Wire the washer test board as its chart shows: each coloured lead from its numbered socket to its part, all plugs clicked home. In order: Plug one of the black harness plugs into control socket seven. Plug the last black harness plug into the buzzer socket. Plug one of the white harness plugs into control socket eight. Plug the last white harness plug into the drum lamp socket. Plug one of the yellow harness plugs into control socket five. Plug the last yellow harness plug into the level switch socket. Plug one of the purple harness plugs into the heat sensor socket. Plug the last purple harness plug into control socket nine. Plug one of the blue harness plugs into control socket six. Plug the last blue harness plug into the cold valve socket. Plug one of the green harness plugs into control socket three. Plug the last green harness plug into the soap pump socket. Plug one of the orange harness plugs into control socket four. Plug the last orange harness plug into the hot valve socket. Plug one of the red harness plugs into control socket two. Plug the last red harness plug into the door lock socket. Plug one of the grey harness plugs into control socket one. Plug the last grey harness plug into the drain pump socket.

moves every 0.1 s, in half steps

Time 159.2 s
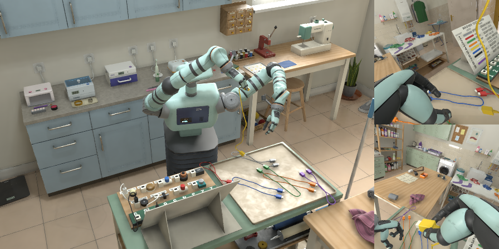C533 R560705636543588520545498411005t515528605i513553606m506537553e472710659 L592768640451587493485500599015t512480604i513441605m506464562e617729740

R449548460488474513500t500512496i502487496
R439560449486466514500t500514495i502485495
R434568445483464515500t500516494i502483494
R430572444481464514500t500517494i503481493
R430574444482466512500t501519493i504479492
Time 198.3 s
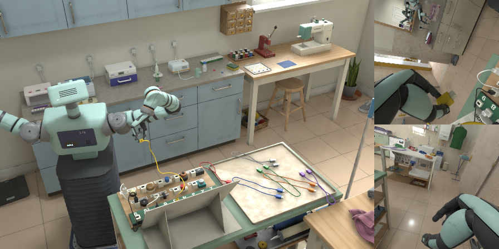C533 R275769560549587508516500401016t512520604i513559605m506537562e222729648 L441741587518589459591500541005t514473604i513448605m506463553e473744667

hold
hold
hold
hold
hold
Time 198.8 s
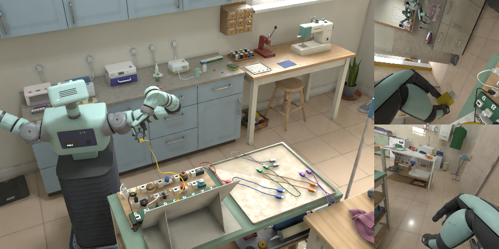C533 R275768561549587508516500401016t512520604i513559605m506536562e222728649 L441740587518589458591500541005t514473604i513448605m506463553e473744667

hold
hold
L498520504
L497548503
L496572500t499481493
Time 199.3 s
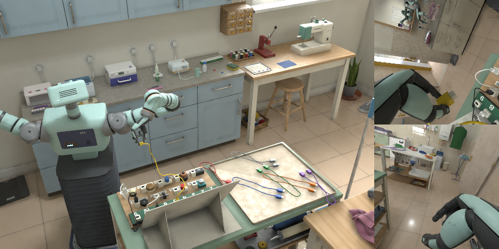C533 R275769560549587508516500401016t512520604i513559605m506536562e222728649 L441744587518589459591500541005t513473604i513448605m506463553e472740674

L496590500
L494602498
L494608498
L496610498
L497610501
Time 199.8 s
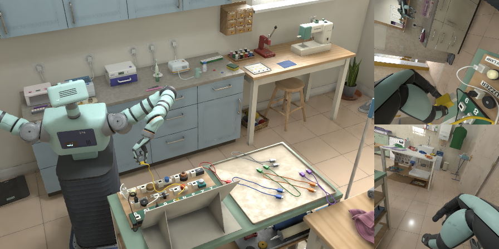C533 R275769560549587508516500401016t512520604i513559605m506536562e222728649 L439774585518589458591500541005t511473604i513448605m506463553e467735682

L497610503
L498606504t503481493
L499600502
L499592502
L498572504
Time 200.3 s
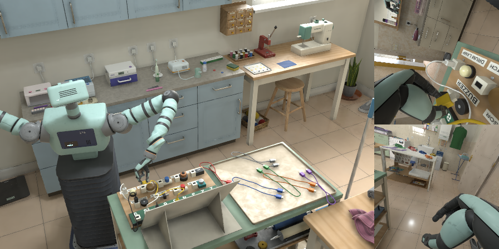C533 R275769560549587508516500401016t512520604i513559605m506536562e222728649 L439804585518589458591501541005t511473604i513448605m506463553e471739677

L498550504
L498526504
Lt504481493
hold
hold
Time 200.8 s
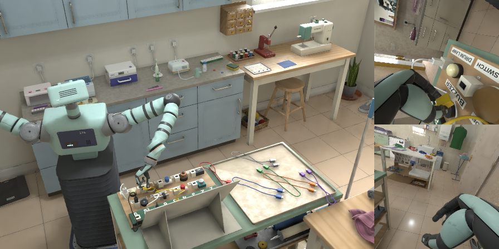C533 R275769560549587508516500401016t512520604i513559605m506536562e222728649 L438811586518589458591500541005t512473604i513448605m506463553e472742675

hold
hold
hold
L503496503
hold
hold
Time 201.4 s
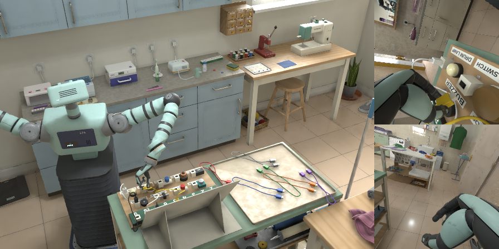C533 R275769560549587508516500401016t512520604i513559605m506536562e222728649 L439811586518589458591500541005t512473604i513448605m506463553e472742675

hold
L498510506t503484494i503516494
L496522509501500498500t503485495i502514495
L495518511t503487495i502513495
L495506511t502488496i501512496
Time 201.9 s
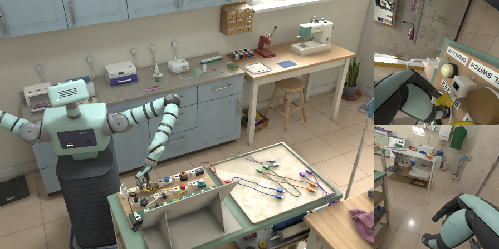C533 R275769560549587508516500401016t512520604i513559605m506536562e222728649 L438814587519589459591500541005t511473604i513448605m506463553e472743675

L493498517i502511496
L491492520t505488497i502510497
L492490518
L494490515t505489497i501509497
L495490511
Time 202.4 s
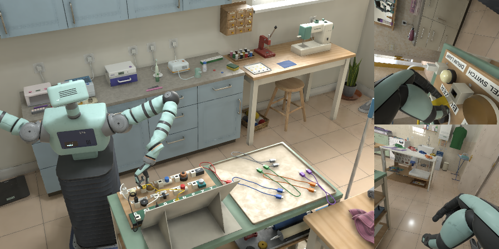C533 R275769561549587508516500401016t512520604i513559605m506536562e222728649 L437813590519589459591499541006t513474604i513448605m506463553e471739677

L495492511
L495494511t501489497
L495494511
hold
L498494504
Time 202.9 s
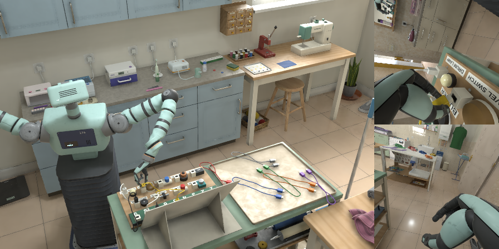C533 R275769560549587508516500401016t512520604i513559605m506536562e222728649 L436812592519589459591499541006t514473604i513448605m506463553e470738679

L502488501
L503482499
L498482504
L497484512501500503500
L500490511503500512500
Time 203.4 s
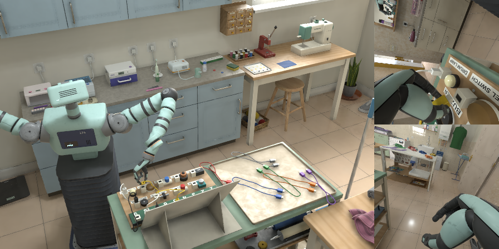C533 R275769560549587508516500401016t512520604i513559605m506536562e222728649 L435809593518589459591500541006t514473604i513448605m506463553e468736681

L504494506507500525500
L506496502507500529500
L506498502507498529500
L506496502508498527500
L506496502508498523500
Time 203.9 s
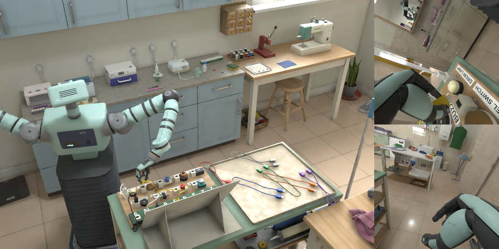C533 R275769560549587508516500401016t512520604i513559605m506536562e222728649 L436808594496594466588520543006t514473604i513448605m506463553e471741682

L503498503506500518500t500490497
hold
hold
hold
hold
hold
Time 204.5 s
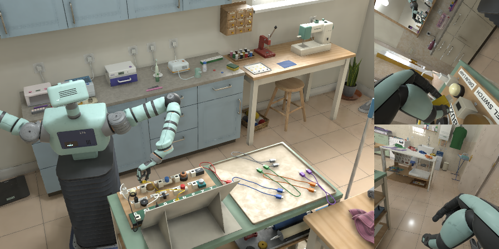C533 R275769560549587508516500401016t512520604i513559605m506536562e222728649 L436809594488594468587525543006t513473604i513448605m506463553e472746683

L501472503
L503442503500496500500t501485495i503515495
L508418506502490501500t501481493i503518493e490500533
L518402510504482502500t501480492i503519492
L535402515507468503500
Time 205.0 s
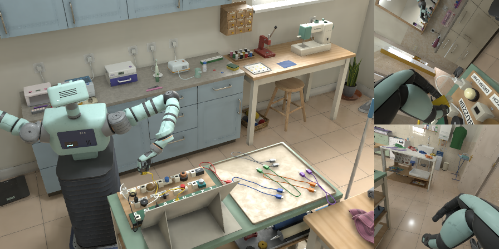C533 R275769560549587508516500401016t512520604i513559605m506536562e222729649 L438795595490594468584525548005t513473604i513448605m506463553e470745690

L549410518511458505500t502481493
L556430521512452507500
L559450520510450506500e480492537
L564464523510450506500e482498533
L567472526510450508500e483500530
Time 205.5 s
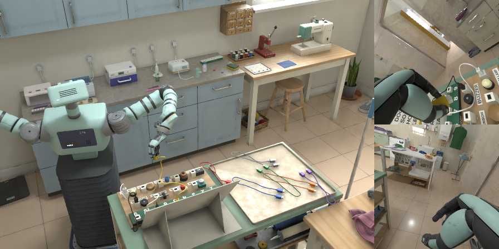C533 R275769560549587508516500401016t512520604i513559605m506536562e222728649 L455775601498597476551521583005t512473604i513448605m506463553e464742702

L569478527509450510500e485500526
L572482526509450510500e482490523
L573486527507450509500e481488518
L575490527507450509500e487496516
L577492528506450511500e489492511
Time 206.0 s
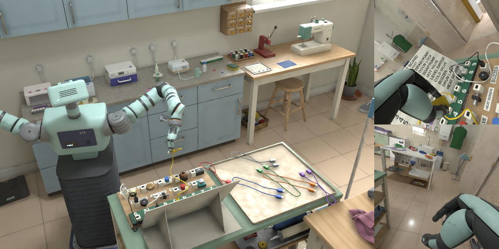C533 R275769560549587508516500401016t512520604i513559605m506536562e222728648 L475771608497598483504517598005t512473604i513448605m506463553e459741708

L578494531504450510500
L578496531502450512500
L578498531502450512500
L578500531502450512500
L579504529499450513500
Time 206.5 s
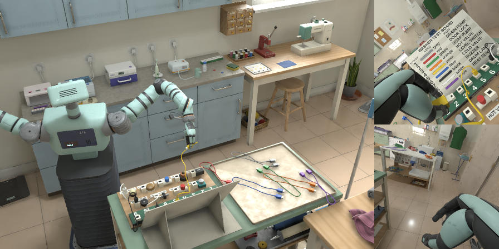C533 R275769561549587508516500401016t512520604i513559605m506536562e222728648 L497771616492598483457512589005t512473604i513448605m506463553e456736709

L579510529497450512500
L578514531498452510500
L578520531496452509500
L578528531494450510500
L576538530494450510500
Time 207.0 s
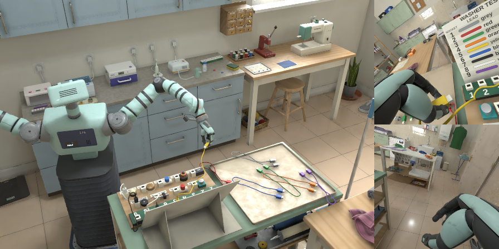C533 R275769560549587508516500401016t512520604i513559605m506536562e222728648 L518776623490596475420508559005t512473604i513448605m506463553e456731704

L575552529494452508500
L572570530493452506500
L566588528491456505500
L557600524491460505500
L550606521492466503500
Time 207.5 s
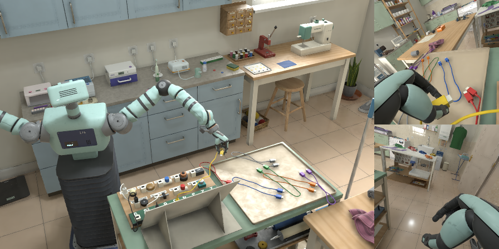C533 R275769560549587508516500401016t512520604i513559605m506536562e222728648 L538797630495593464402503520005t512473604i513448605m506463552e462732694

L538604518495472502500
L529596514497478501500
L517578511498488499500
L508558508498494499500
L504532506
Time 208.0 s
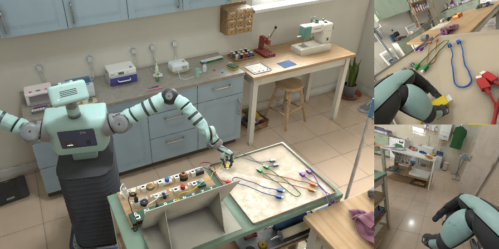C533 R276769560549587508516500401016t512520604i513559605m506537562e222728649 L545820633500592461400502504005t512473604i513448605m506463553e469738682

hold
hold
hold
hold
hold
L497496501
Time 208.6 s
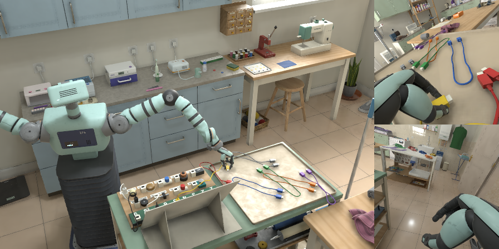C533 R275769560549587508516500401016t512520604i513559605m506536562e222728649 L545822633501592461400502503005t512473604i513448605m506463553e470739681

L497496503
hold
hold
hold
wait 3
L500506500
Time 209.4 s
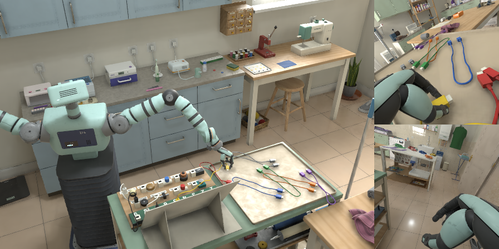C533 R275769560549587508516500401016t512520604i513559605m506537562e222728649 L545822633501592461400502503005t512473604i513448605m506463553e470739681

L500514500501500498500
L499512502
L499506502
L499502502500500500500
hold
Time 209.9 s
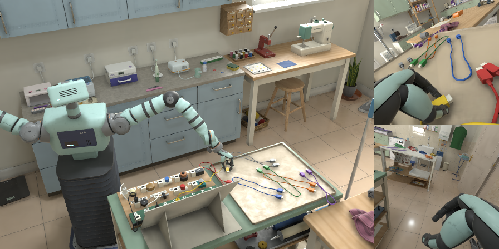C533 R275769560549587508516500401016t512520604i513559605m506536562e222728649 L545825633501592461400502503005t512473604i513448605m506463553e471740678

hold
L499496502t502485495i502514495
Lt501495499i501505499
Lt500501500i500499500
Li500499500
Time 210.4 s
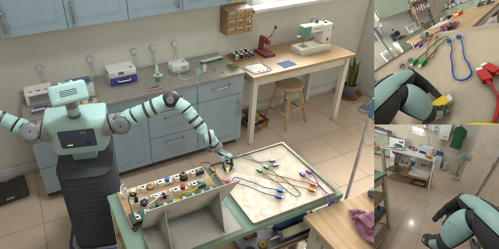C533 R275769560549587508516500401016t512520604i513559605m506536562e222728649 L545825633501592461400502503007t513474605i513446605m506463553e471740678

Lt499501500i500498500
Lt499502500i500498500
Lt500506500i500495500m500500502
Lt500506500m500500505
hold
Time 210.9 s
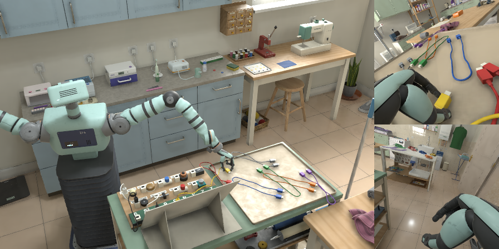C533 R275769560549587508516500401016t512520604i513559605m506536562e222728649 L545825633501592461400502503016t512480605i513441605m506463556e471740678

Lt500501500m500500505
Lm500500505
hold
L499492502m499500503e501504509
L499472508e494494526
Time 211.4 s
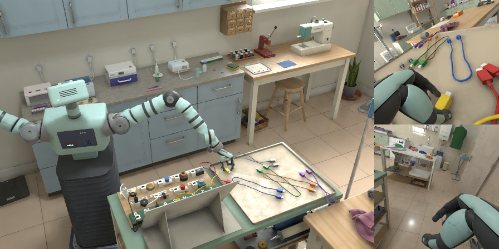C533 R275769560549587508516500401016t512520604i513559605m506536562e222728649 L545824633501592461400502504016t512481605i513441605m505463562e471740679

L495448513498502499500
L487424510496504500500
L480408500493506501500
L472400479490510502500
L467402460488512503500
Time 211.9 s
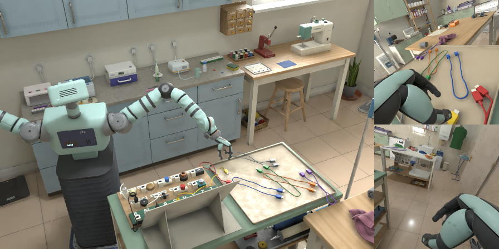C533 R275769561549587508516500401016t512520604i513559605m506537562e222728649 L540802631498590456400502509016t512481605i513440605m505463562e464734692

L460414440484514502500
L453430426481516503500
L448448417481518505500
L443462413481518505500
L442474411481518505500
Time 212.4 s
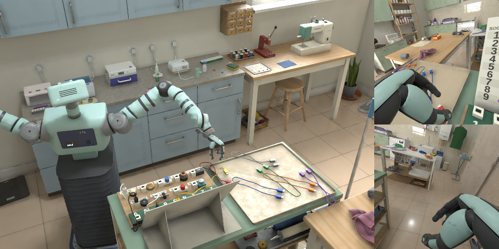C533 R275769560549587508516500401016t512520604i513559605m506536562e222728648 L526787609487581443403502524016t512481605i513440605m505463562e462733694

L442484406480518507500
L440492405482518507500
L439496407482518507500
L439498407482518507500
L440498405482518507500
